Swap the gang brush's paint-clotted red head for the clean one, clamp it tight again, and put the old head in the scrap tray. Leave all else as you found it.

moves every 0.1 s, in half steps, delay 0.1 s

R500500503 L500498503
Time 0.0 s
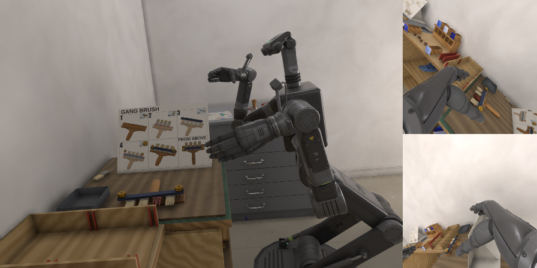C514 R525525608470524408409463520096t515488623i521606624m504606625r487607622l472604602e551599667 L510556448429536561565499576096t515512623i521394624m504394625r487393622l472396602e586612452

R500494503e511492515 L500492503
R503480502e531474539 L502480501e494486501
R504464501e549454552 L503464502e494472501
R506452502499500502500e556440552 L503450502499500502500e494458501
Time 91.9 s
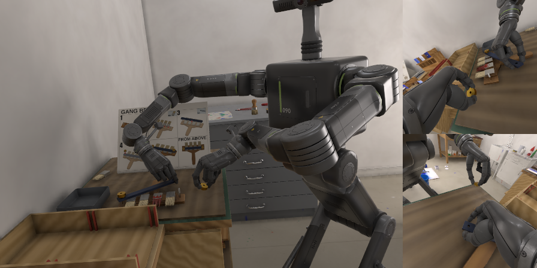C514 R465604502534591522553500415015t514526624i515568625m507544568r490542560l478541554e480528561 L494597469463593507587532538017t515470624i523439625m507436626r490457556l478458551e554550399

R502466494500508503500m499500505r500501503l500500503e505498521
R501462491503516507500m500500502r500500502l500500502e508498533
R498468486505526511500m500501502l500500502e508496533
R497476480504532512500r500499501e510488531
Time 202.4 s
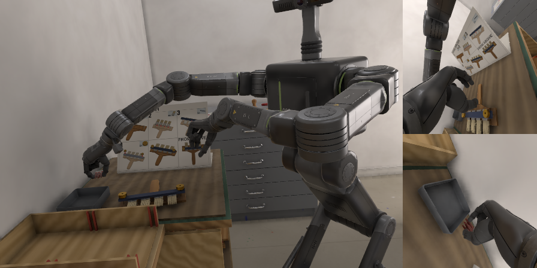C514 R397592500488592536405500468012t515529624i515567625m507545563r490542556l478541551e478523547 L491573489455588515537533413036t515478625i524428625m506427625r490460566l479461560e558541391

R484500447502462501500e499512467
R485504448502464504500e500514468
R486506454502464504500e499520470
R489508463503470502500e501520471
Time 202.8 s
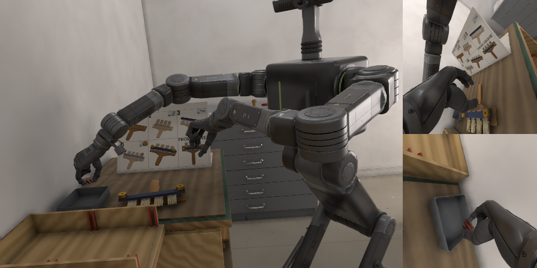C514 R393593489477592532417500444012t515529624i515567625m507545563r490542556l478541551e478526541 L491573489455588515537533413036t515478625i524428625m506427625r490460566l479461560e558541391

R494502474502480501500
R498502486502490501500
R502498494499496502500
hold
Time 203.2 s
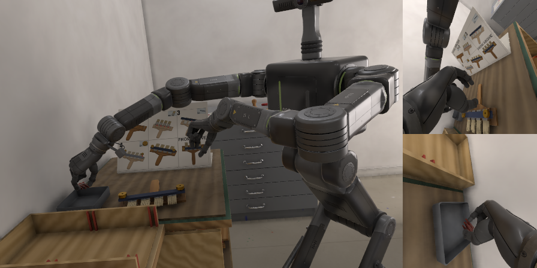C514 R391595484473591531425500433012t515529624i515567625m507545563r490542556l478541551e478529537 L491573489455588515537533413036t515478625i524428625m506427625r490460566l479461560e558540391

hold
hold
R500506497500502500500
R498516496500504500500
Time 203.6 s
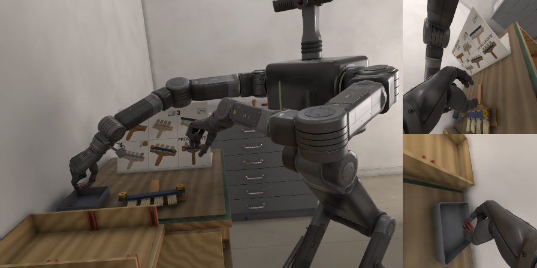C514 R391595484473591530425499433012t515529624i515567625m507545563r490542556l478541551e478529537 L491573489455588515537533413036t515478625i524428625m506427625r490460566l479461560e558540391

R499528494
R500536497502502501500
R501538498t500513496r500501500
R503536500
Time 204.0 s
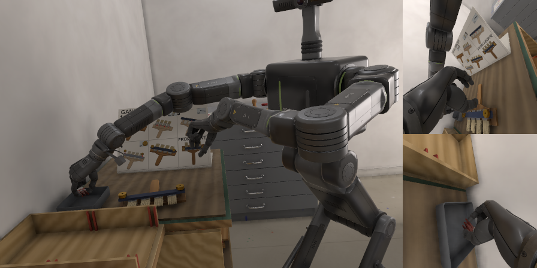C514 R390602483473591531424500435012t515529624i515567625m507545563r490542556l478541551e478533533 L491573489455588515537533413036t515478625i524428625m506427625r490460566l479461560e558540391

R504528498500500500500
R503522500
R503514500
R503508500
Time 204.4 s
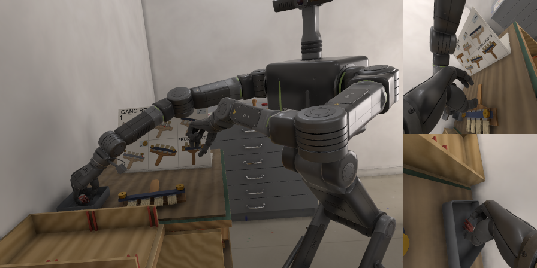C514 R390608483474591531424500435012t515529624i515567625m507545563r490543556l478541551e479538531 L491573489455588515537533413036t515478625i524428625m506427625r490460566l479461560e558540391

hold
hold
hold
Rt500507499i501493499
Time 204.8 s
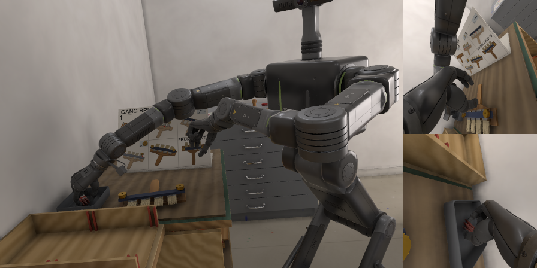C514 R390609483473591531424500435012t515529624i515567625m507545563r490543556l478541551e479539530 L491573489455588515537533413036t515478625i524428625m506427625r490460566l479461560e558540391

Rt501500500i500499500
Rt500499500i500501500
Rt500499500i500502500
Rt500498500i500502500
